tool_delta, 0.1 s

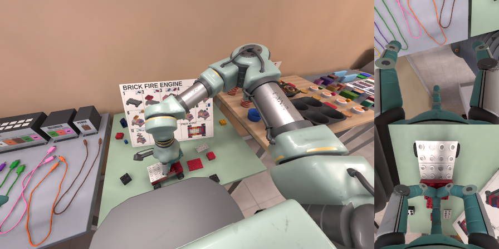R -68 457 235, 0 100 -1, 8 1 100, 0, tips 0 -8 129, 6 3 129, -6 3 129. L -462 297 27, 0 100 0, 84 0 54, 142, tips 0 82 147, 71 -41 147, -71 -41 147. Base. Head -18 45. Camera 527, 0 71 71, 100 0 0

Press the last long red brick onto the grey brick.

R498498486500500500513t500490503i509506503m491506503 L500500500500500500500 B500500500
